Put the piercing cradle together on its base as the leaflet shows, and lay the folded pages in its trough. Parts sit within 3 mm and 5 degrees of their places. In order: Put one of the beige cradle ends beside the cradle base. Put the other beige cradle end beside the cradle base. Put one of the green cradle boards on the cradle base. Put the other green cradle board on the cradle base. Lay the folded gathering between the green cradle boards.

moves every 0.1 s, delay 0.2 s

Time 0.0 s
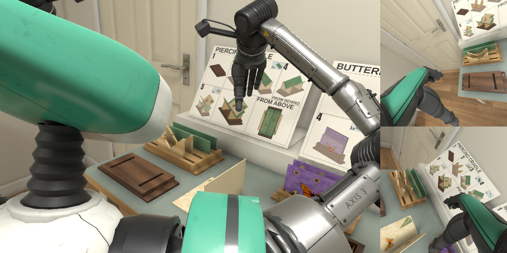C523 R530553415500600499516501599096t515488623i521606624m504606625r487607622l472604602e574551338 L430538412500600500484500401096t515512623i521394624m504394625r487393622l472396602e357536366

hold
B499503496
B498510486
R499499499 B497519472
B495527458
B493535447
B493541438
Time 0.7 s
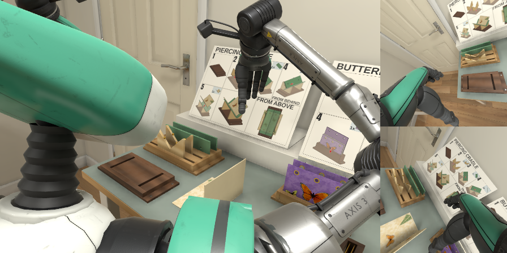C523 R532553410500600499522501598096t515488623i521606624m504606625r487607622l472604602e572551333 L433538413500600500478500402096t515512623i521394624m504394625r487393622l472396602e356536371

B493545431
B493548428
B492548428
B493546430
L500499499 B493542436
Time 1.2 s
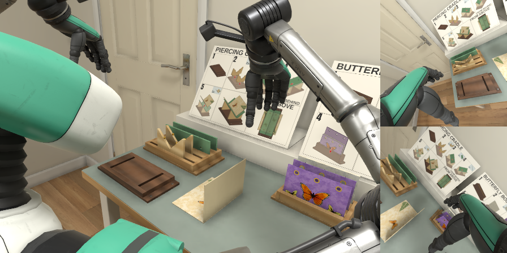C523 R535553388500600499546501589096t515488623i521606624m504606625r487607622l472604602e556551304 L440538416500600500455500411096t515512623i521394624m504394625r487393622l472396602e356536392

B494537445
B495529456
B496520469
B497511483
hold
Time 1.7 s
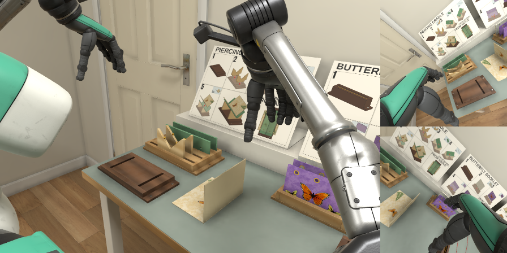C523 R533553369500600499564501577096t515488623i521606624m504606625r487607622l472604602e533551281 L446538417500600500436500423096t515512623i521394624m504394625r487393622l472396602e361536414

hold
R501500500
hold
hold
hold
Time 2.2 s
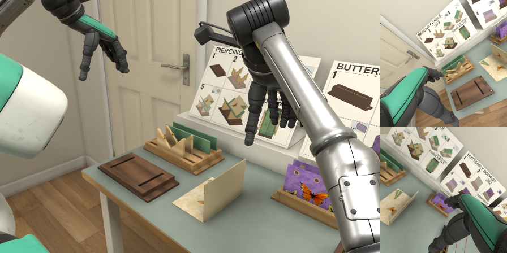C523 R534553368500600499565501576096t515488623i521606624m504606625r487607622l472604602e532551280 L447538417500600500436500423096t515512623i521394624m504394625r487393622l472396602e361536415

hold
hold
Lr500502500
Li501500500m501500500r500520501l501508504
Li502500500r501551487l503537506
Li502500500m502500500r502562457l507561486
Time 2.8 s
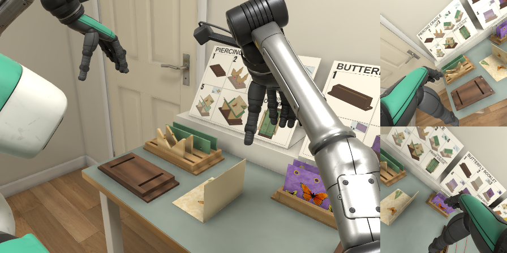C523 R534553368500600499564501576096t515488623i521606624m504606625r487607622l472604602e532551280 L447538417500600500436500423096t515512623i521394624m504394625r488399622l472397603e361536415

Lr502541448l506553460
Lr502515463l505526456
Lr501501487l501503474
Ll500500492
L501501500t500498501i501506501m500503500r500499496l500500495
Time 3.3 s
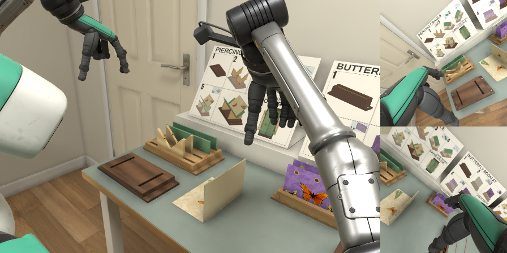C523 R534553368500600499564501576096t515488623i521606624m504606625r487607622l472604602e532551280 L447538417500600500436500423096t515512623i523394624m506394625r490460571l479462567e361536415

L504506504501500501500t500492501i501511501m500508500l500500496
L509512510502500502500t500489501i500514501m500512500
L515520516503501504500t500488501i500512500m500512500
L520527521504501505500t500488500i500511500m500512500
L524532524506501507500t500488500i500511500m500512500
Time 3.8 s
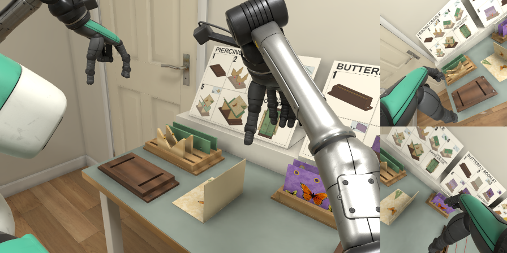C523 R534553368500600499564501576096t515488623i521606624m504606625r487607622l472604602e532551280 L451543421497600503435500424079t515501624i524410626m506406625r490460566l479461560e363538416

L525534526508501508500t500488500i500512500m500512500e519504505
L526535527509501509500t500488500i500512500m500512500e522501503
L526536527509501509500t500489500i500512500m500512500
L526537526510501509500t500490500i500513500m500512500
L525538526510502510500t500491500i500506500m500512500
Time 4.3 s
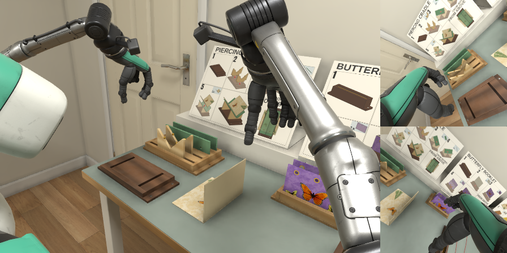C523 R534553368500600499564501576096t515488623i521606624m504606625r487607622l472604602e532551280 L462560435483597514434499425045t515485625i524426626m506423625r490460566l479461560e372539419

L524538527509502509500t500490500i500505500m500505500
L523537527509501508500t500497500m500502500e527509501
L521536525507501506500t500494499i499506499m500504499r500500499l500500499e525509500
L518533523506501505500t500498500i500501500m500503500r499500500l501500500e521510500
L512528520504501503500t500496499i500502499m500502499r499500500l501500500e514510501
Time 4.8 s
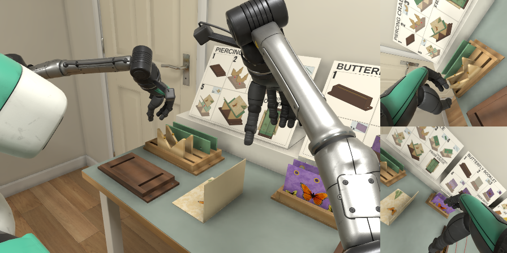C523 R534553368500600499564501576096t515488623i521606624m504606625r487607622l472604602e532551280 L476582451466589530432499427021t515472624i524438626m506435625r490460566l479461559e390545421

L507522515t501490497i500504498m500504498r500500498l500500498
L503516510501500500500t500499500i500499500m501500500r501500500l499500500
L501511507i500497501m500499501r500500501l500500501
L500505504
hold
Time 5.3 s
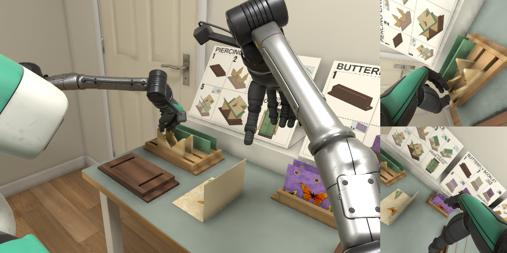C523 R534553368500600499564501576096t515488623i521606624m504606625r487607622l472604602e532551280 L480594459463587534432499427014t516467624i524439625m507438625r490460565l478461559e395549421

hold
hold
hold
L496509503500501499500
L493519507t500498500i500503500m500502500
L492520508t500495500i500505500m500505500
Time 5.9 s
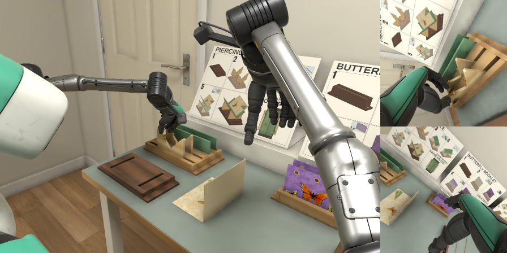C523 R534553368500600499564501576096t515488623i521606624m504606625r487607622l472604602e532551280 L479596460464587534431500427016t515469624i524437625m506437625r490460566l479461560e394550422

L493515506i500505500
L497508503t500496500i500505500m500505500
Lt500496500i500506500m500505500
Lt500501500i500501500m500505500
L500500500t500499499i500502499m500501499
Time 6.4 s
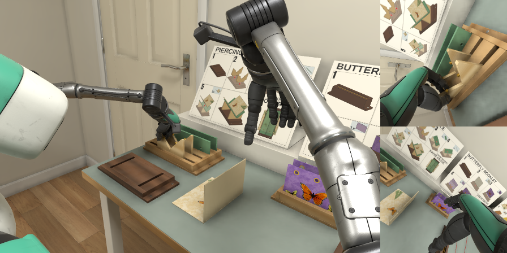C523 R534553368500600499564501576096t515488623i521606624m504606625r487607622l472604602e532551280 L477602463464587534431500428006t515464625i524443626m506444626r490460566l479461560e391553424

Lt500494498i499503499m500501499r500500499l500500499
Lt501488497i499505498m500502498r500500497l500500497
Lt501487496i499506498m500504498l501500497
Lm500505498r500500497
L500497500i498507498r500500497l501499497
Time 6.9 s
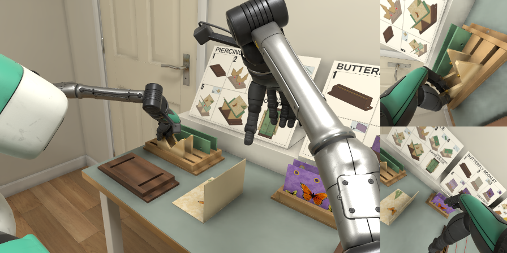C523 R534553368500600499564501576096t515488623i521606624m504606625r487607622l472604602e532551280 L477603463464587534431500428004t515463624i524444626m506444625r490460564l479461558e391553424

L500488500
L499478498500501500500r500500497l500500498e498489498
L496471487500505499500i499507497r500499497l500500498e490485497
L494470476499511499500
L495480473498525499500r500499497l500499498
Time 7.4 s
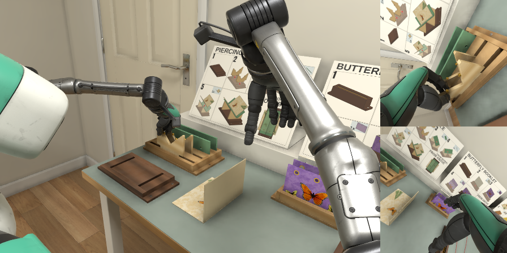C523 R534553368500600499564501576096t515488623i521606624m504606625r487607622l472604602e532550280 L476595461466587535429500430004t516463624i523444626m507445625r490460560l479460554e389549423

L498492475497537499500
L500499477496542499500e460513505
L503501478496544499500r500499499l500499499e467513503
L505501476496544499500
L505502475495544499500
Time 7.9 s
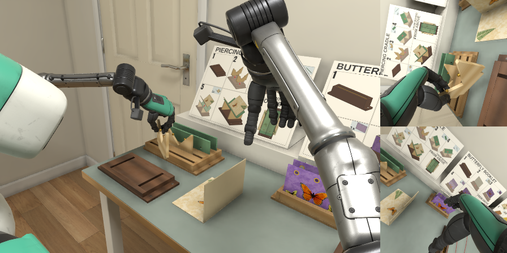C523 R534553368500600499564501576096t515488623i521606624m504606625r487607622l472604602e532551280 L476590449490589544402499479004t515463624i524445626m507445625r490459557l478459552e374551424

L504505473495542500500r500499499
L503506473496539501500
L502508472497533501500
L501510473497526501500e505508502
L500511480498516501500
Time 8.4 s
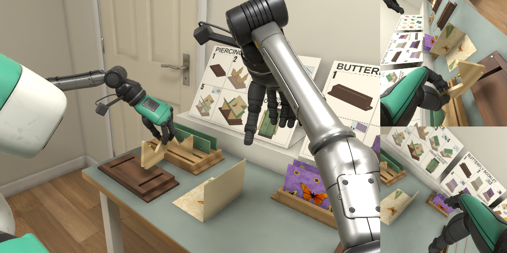C523 R534553368500600499564501576096t515488623i521606624m504606625r487607622l472604602e532551280 L480592434521592534415500553004t515463624i524445626m507445625r490457556l478458551e368560426

L499511488
L498508494
hold
hold
hold
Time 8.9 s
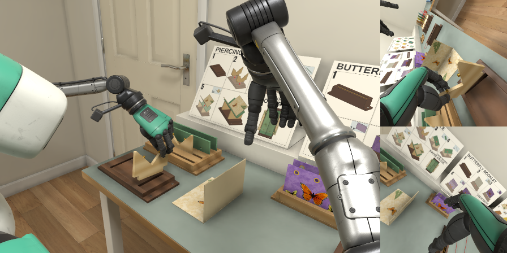C523 R534553368500600499564501576096t515488623i521606624m504606625r487607622l472604602e532551280 L480597426526593528427500568004t515463624i524445626m507445625r490457556l478458551e369563426

L500501500500501499500
L499504499500502497500
L498505499500502497500
L498505500500501498500
L499505500
L501504500
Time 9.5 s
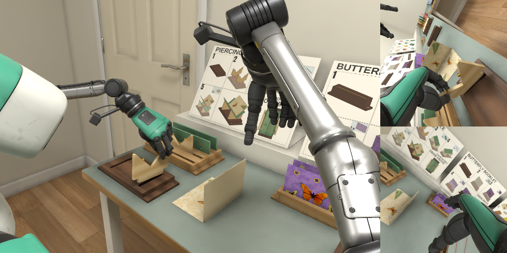C523 R534553368500600499564501576096t515488623i521606624m504606625r487607622l472604602e532551280 L479599426530592527429503570004t515463624i524445626m507445625r490457556l478458551e367565426

L502503501501500499500
L501503501502500498500
L499503499502500498500
L498503498502500498500
L497504497503500497500t502489497m499506497
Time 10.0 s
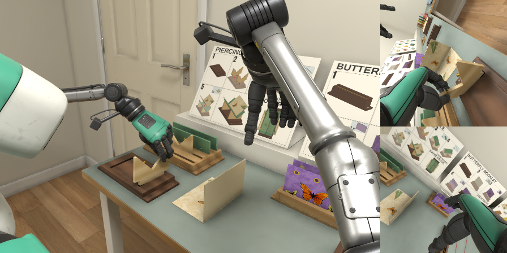C523 R534553368500600499564501576096t515488623i521606624m504606625r487607622l472604602e532551280 L480601426532591529429503570004t515463624i524445625m507444625r490457556l478458551e367566426

L497504497503500497500
L497503497503500497500
hold
L499500499
hold
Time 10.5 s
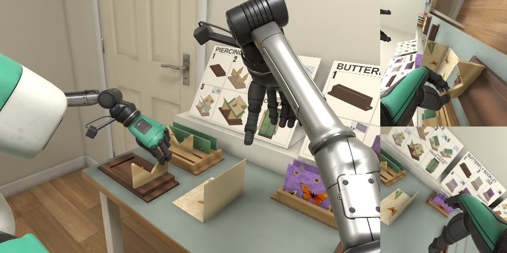C523 R534553368500600499564501576096t515488623i521606624m504606625r487607622l472604602e532551280 L479602425536587533429503570004t516463624i524445625m506445625r490457556l478458551e363567426

hold
Lt501493498i499504499m500504498
Lt500498500i500501500m500501500
L499499499t500501500i500499500m500499500
Lt500501500i500499500m500498500
Lt500502500i500498500m500498500
Lt500502500i500497500m500497500
Lt500505500i500494500m500495500r500501502l500501501
L500499500t500503500r500503503l500501504
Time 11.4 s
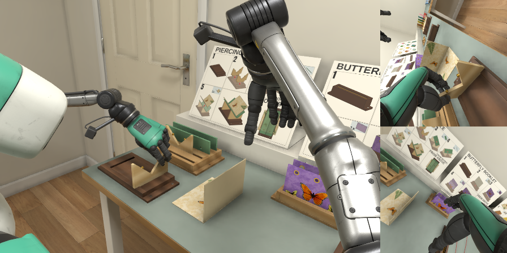C523 R534553368500600499564501576096t515488623i521606624m504606625r487607622l472604602e532551280 L479602425536587533429503570008t515466625i524442626m506442625r490457556l478458551e362567426

Lm500497500r500502506l500501503
Lr500501504l501501505
L498494498r500500503l501501504
L495484495r500500502l501501504
L496476502501495500500r500500502l500500502
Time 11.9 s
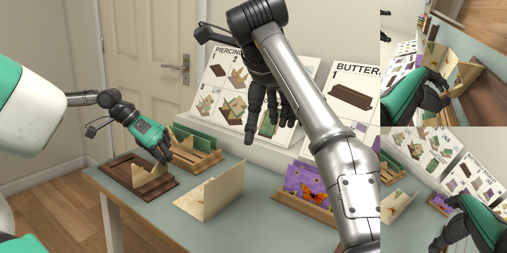C523 R534553368500600499564501576096t515488623i521606624m504606625r487607622l472604602e532551280 L479602425536587533429503570017t515469625i524437626m506437625r490460562l478460556e362567426

L503472518501485500500r500500502e502483498
L509476529500474500500r500500502l500500501
L512483531500464500500r500500502
L513491531501459501500
L513493531501457500500
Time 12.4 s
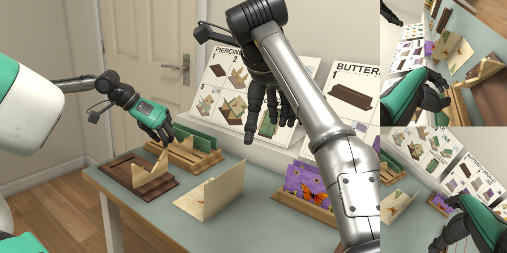C523 R534553368500600499564501576096t515488623i521606624m504606625r487607622l472604602e532550279 L479590433525587542412502547017t515469625i524437626m506437625r490460565l478461559e363560425

L513496530501456500500e536479496
L513498530501456501500e544481494
L512499531502458501500e546486492
L511502532501461501500e548492490
L509504531501466500500e545496489
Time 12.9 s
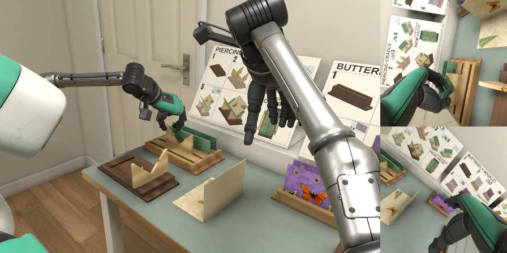C523 R534553368500600499564501576096t515488623i521606624m504606625r487607622l472604602e532550280 L485588450485587546405500469017t515469625i524437626m506437625r490460566l478461560e381551424

L506509529501472501500
L503511524501482501500
L500512516501492500500
L498510509
hold
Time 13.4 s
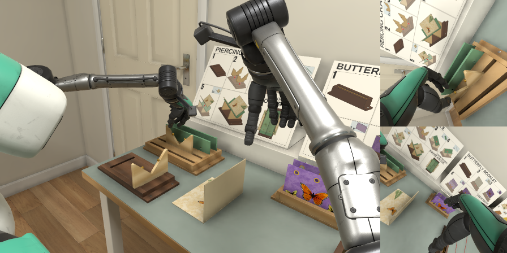C523 R534553368500600499564501576096t515488623i521606624m504606625r487607622l472604602e532550280 L487592465464587534431499427017t515469625i524437626m506437625r490460566l478461560e402550420

hold
hold
hold
L497507503
L495514505500501500500
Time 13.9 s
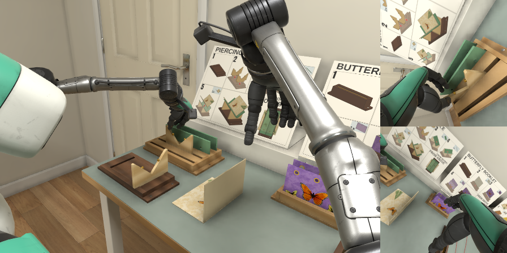C523 R534553368500600499564501576096t515488623i521606624m504606625r487607622l472604602e532550280 L487593466464587534432500427017t515469625i524437626m506437625r490460566l478461560e402551420

L494517506
L494515506t500496500i500505500m500503500
L494512505t500494500i500507500m500505500
L495509503t500494500i500507500m500505500
L498505502t500494500i500507500m500505500
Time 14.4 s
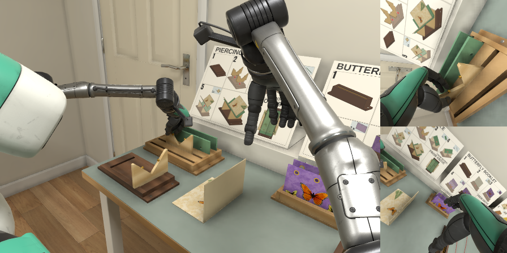C523 R534553368500600499564501576096t515488623i521606624m504606625r487607622l472604602e532550280 L484601469464587534431500428013t515467625i524439626m506439626r490460566l478461560e400554422

Li499503500m500505500
Lt500499500i499502499m500506500
L500500500t501494498i499506498m500502499
Lt501489496i499508497m500502497r500500498l500500498
Lt501484495i498509498m500503497r500500497l501500497
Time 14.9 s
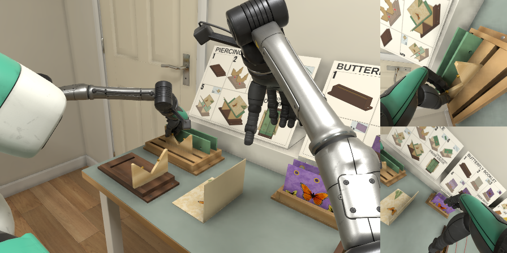C523 R534553368500600499564501576096t515488623i521606624m504606625r487607622l472604602e532550280 L484603470464587534431500428005t515465626i524444626m506445626r490460566l478461560e399555422

Li498509497m500505497
Lr500500497l501499497
L500498500r500500497
L500488500m499505498l500500498e502493498
L497477498500501500500r500500497l500500498e498488498
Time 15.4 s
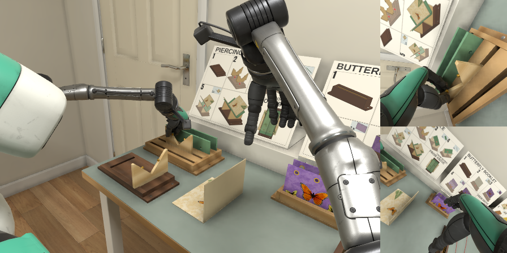C523 R534553368500600499564501576096t515488623i521606624m504606625r487607622l472604602e532550280 L484603470464587534431500428003t515463625i525445627m507444625r490460562l479460556e399555422

L485470492500505500500e478485502
L472471488499511500500r500499497l500499498
L468480488498524499500
L470491490496537498500
L475498491495544499500t502486495r499499499l500499498
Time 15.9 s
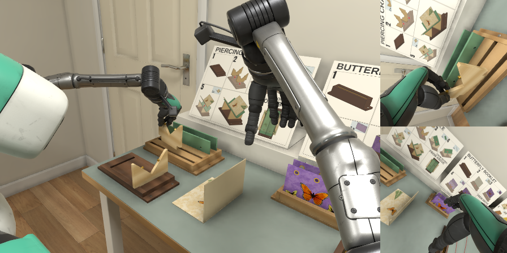C523 R534553368500600499564501577096t515488623i521606624m504606625r487607622l472604602e532551280 L475590466472587540418500442003t514463625i525445626m506444625r491459558l479459553e383550424

L480501491495545499500e451519501
L482502489495545500500e463516498
L483502487496545500500t503486495r500498499e475515498
L482504485496543500500
L481506484495540501500
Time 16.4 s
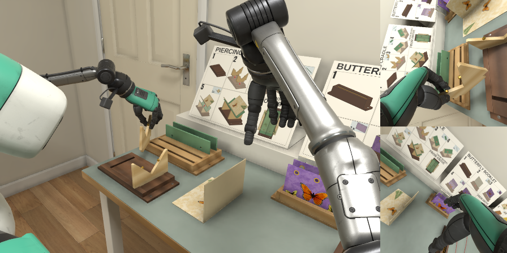C523 R534553368500600499564501576096t515488623i521606624m504606625r487607622l472604602e532551280 L465590461504590543401498513003t514463625i525445626m506444625r490459556l478458551e361558424

L481508483496533501500
L481509484497525501500
L484511488498514501500
L489511493
L494507497
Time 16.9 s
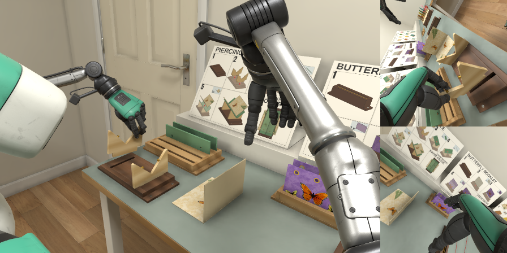C523 R534553368500600499564501576096t515488623i521606624m504606625r487607622l472604602e532551280 L456594451525592529426499567003t515463625i525445626m506444625r490457556l478458551e354565423

hold
hold
L500500500
hold
L499502499499499498500
L499505499498497496500
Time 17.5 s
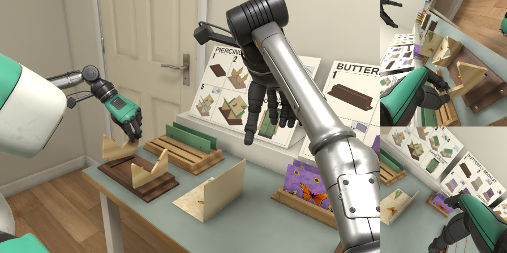C523 R534553368500600499564501576096t515488623i521606624m504606625r487607622l472604602e532550280 L454597450525593528427499568003t515463625i525445626m506444625r490457556l478458551e352567423

L500505499498496495500
L500505499
L500505500
L501504501
L501503502501500499500
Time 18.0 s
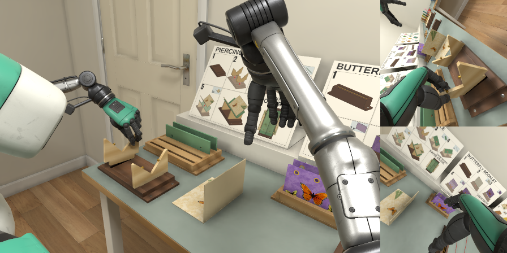C523 R534553368500600499564501576096t515488623i521606624m504606625r487607622l472604602e532551280 L454599450529592526424505565003t515463625i525445626m506444625r490457556l478458551e349568421

L500502500502500498500
L499503498502500498500
L497503498503500497500
L497504497503500497500
L497503497503500497500
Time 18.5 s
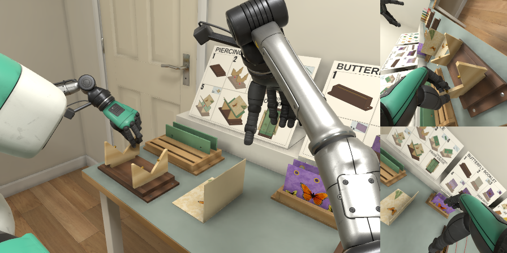C523 R534553368500600499564501576096t515488623i521606624m504606625r487607622l472604602e532550280 L454601450532590529424505565003t515463625i525445626m506444625r490457556l478458551e348569421

L498503497502500497500
hold
L499500499501500500500
hold
hold
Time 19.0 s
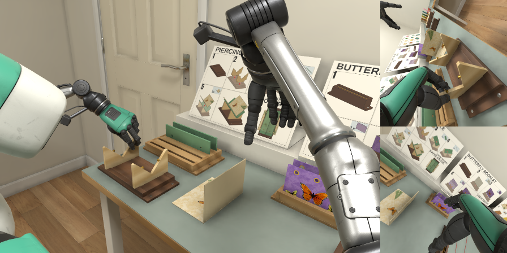C523 R534553368500600499564501576096t515488623i521606624m504606625r487607622l472604602e532550280 L454602449536588533425506565003t514463625i525446626m506444625r490457556l478458551e344570419

Lt503490497i498506498m500504498
Lt501497499i499502499m500501499
L499499500t500501500i500499500m500499500
Lt500501500i500499500m500499500
Lt500502500i500498500m500498500
L500499499t500502500i500497500m500497500
Lt500505500i500492500m500494500r500501502l500501501
Li499493499m500496500r500502504l500501504
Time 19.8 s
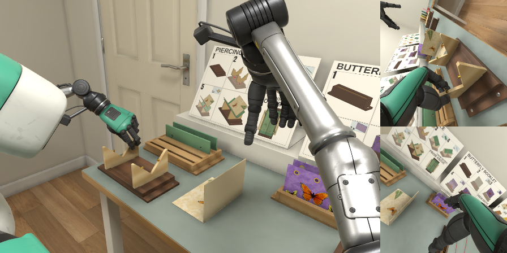C523 R534553368500600499564501576096t515488623i521606624m504606625r487607622l472604602e532551280 L453602449535588533425506566007t514465625i525444626m506442625r490457556l478458551e343570419

L500499500t501502500i499496499r500503505l500501503
Lt501498499i499501499m500501500r500501506l501501505
L498494498t501499500m500501500l500500503
L495485495t500499500i500501500r500500504l500500503
L503478500498496501500l500500502e507491503
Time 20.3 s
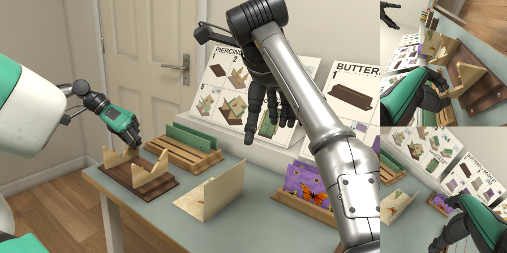C523 R534553368500600499564501576096t515488623i521606624m504606625r487607622l472604602e532551280 L453602449535588533425506566016t515468624i524437625m506438625r490460562l478460556e343570419

L519476510495489504500r500500502e524485510
L530480517491480507500r500500501
L533486520486472509500l500500501
L531491520483467509500
L529494518482465507500e538483505
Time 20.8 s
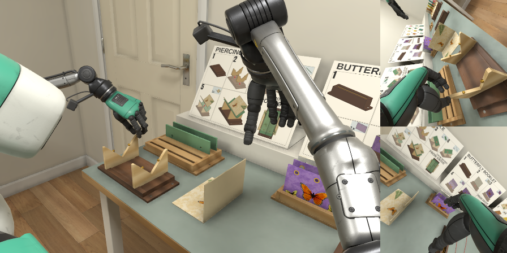C523 R534553368500600499564501576096t515488623i521606624m504606625r487607622l472604602e532550280 L461592453522593530412506547015t515468625i524438625m506438625r490460566l478460558e357563424

L527495517482464504500l501501501e534484502
L525496517481464502500e533488501
L525499518481465499500e530492500
L525500519481465496500
L524501518483466494500
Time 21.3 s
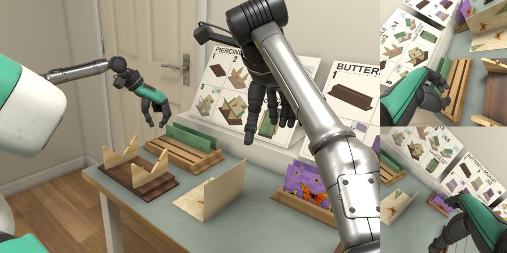C523 R534553368500600499564501576096t515488623i521606624m504606625r487607622l472604602e532551280 L475589462502600500402502482015t515468625i524438625m506438625r490460566l479461560e376556426

L524503517485469492500
L523505515488474492500
L522507514492480494500
L519509510496488496500
L513510505499495498500
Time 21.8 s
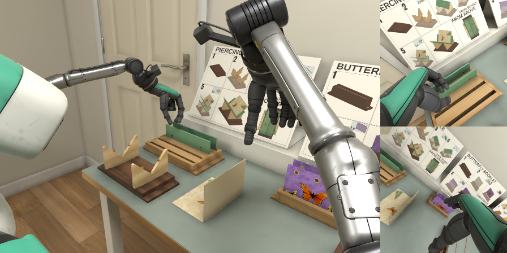C523 R534553368500600499564501576096t515488623i521606624m504606625r487607622l472604602e532551280 L489590471521595477426500433015t515468625i524438625m506438625r490460566l479461560e387557425

L507508501
hold
hold
hold
hold
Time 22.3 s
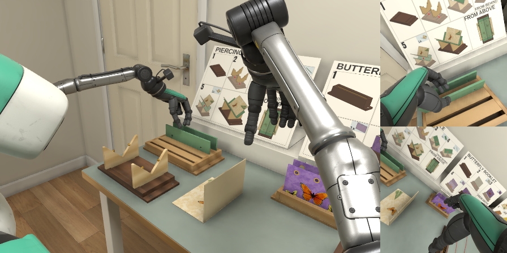C523 R534553368500600499564501576096t515488623i521606624m504606625r487607622l472604602e532551280 L494594473525594476431500427015t515468625i524438625m506438625r490460566l479461560e391558425

L502507499e502499500
L504514497
L505517496
L505517496499500499500t500496500i500503500m500503500
L504514496t500494500i500505500m500505500
L503509498500500500500t500494500i500505500m500505500
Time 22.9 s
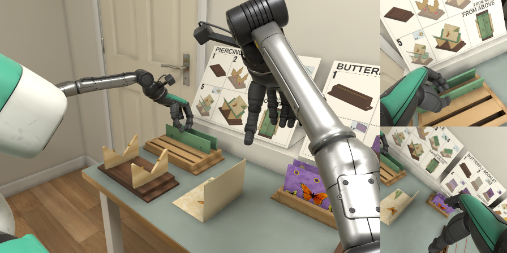C523 R534553368500600499564501576096t515488623i521606624m504606625r487607622l472604602e532551280 L495599472525594477431500427015t515468625i524438625m506438625r490460566l479461560e391559425

L502505499t500494500i500505500m500505500
Lt500494500i500505500m500505500
L500500500t500499500i500506500m500500499
Lt501493498i499502499m500502499
Lt501488496i499503498m499504498r500500498l500500498
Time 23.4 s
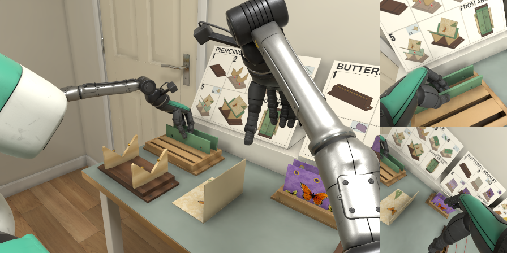C523 R534553368500600499564501576096t515488623i521606624m504606625r487607622l472604602e532551280 L497603471526594476431500427003t515462626i524444626m507445626r490460566l479461560e392561425

Lt501484494i498504497m499506497r500500497
L500500500t501486495i499506497l501500497
Lm500506497r500500497
L500498500r500500497l501499497
L500490500r500500497
